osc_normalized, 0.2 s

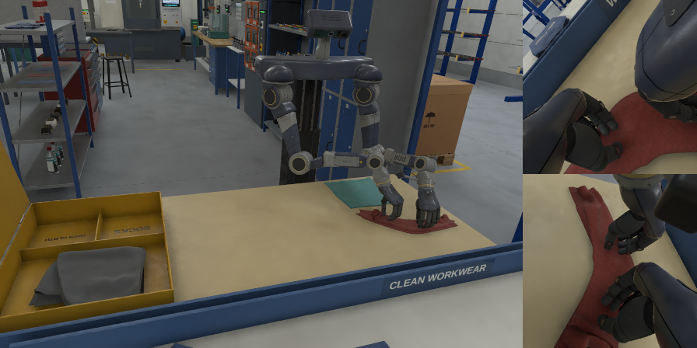R 437 177 29, -11 -9 -99, 76 63 -14, 12, tips 15 33 124, 21 60 125, 4 60 125, -13 61 122, -28 63 109. L 513 278 19, 0 0 -100, -94 33 0, 17, tips 15 -31 124, 21 -63 126, 4 -63 125, -13 -64 122, -28 -66 110. Base. Camera 1589 -740 809, -87 28 -41, 28 96 4

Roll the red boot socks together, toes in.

[-0.002, -0.006, -0.026, -0.001, 0.001, -0.007, 0.76, 0.000, 0.000, 0.000, 0.000, 0.000, 0.000, 0.000, 0.000, 0.000, 0.000, 0.000, 0.000, 0.000, 0.000, 0.000, 0.001, -0.002, -0.008, 0.000, 0.000, 0.000, 0.63, 0.000, 0.000, 0.000, 0.000, -0.005, -0.007, 0.000, 0.000, 0.000, 0.000, 0.000, 0.000, 0.000, 0.000, 0.000, 0.000, 0.000, 0.000]
